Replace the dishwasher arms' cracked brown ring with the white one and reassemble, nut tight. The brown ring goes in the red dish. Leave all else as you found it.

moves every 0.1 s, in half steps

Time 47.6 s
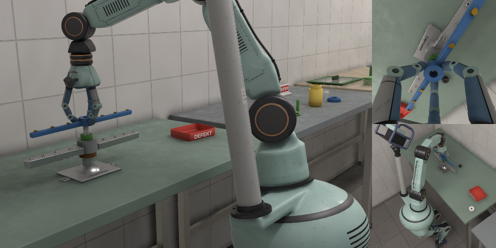C513 R430562556500600500423500563035t500474646i522513646m479513646e513475544

R513464541i488494495
R520482565t500512495i487493494m514491493
R527494587t500513495i485491493m516490492
R531498598t500514494i483490492m518489491
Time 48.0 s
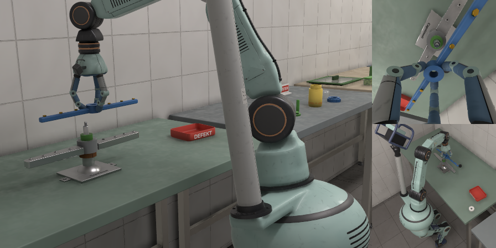C513 R434557569500600500423500564034t500474646i521513646m479513646e516474547

R534500603
R535500605
R533500606m517488491
R532500604
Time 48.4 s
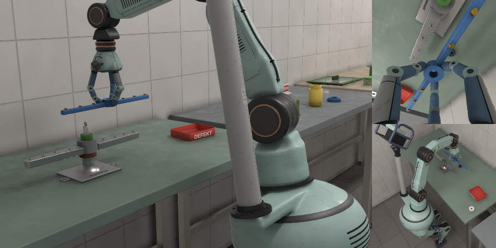C513 R441557591500600499423500564034t500475646i521513646m479513646e517475552

R534500603
R534500603
R532500604
R532500604
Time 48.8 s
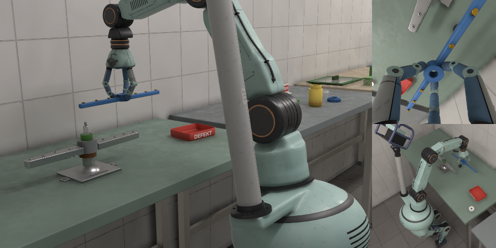C513 R448557614500600499423500564034t500474646i521513646m479513646e515479561

R534500603
R534504603
R533512601
R529532595
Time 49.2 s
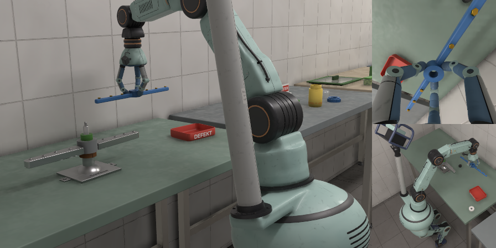C513 R456558636500600499423500564034t500474646i521513646m479513646e513486572

R525558581
R517582555
R509598530
R503604510
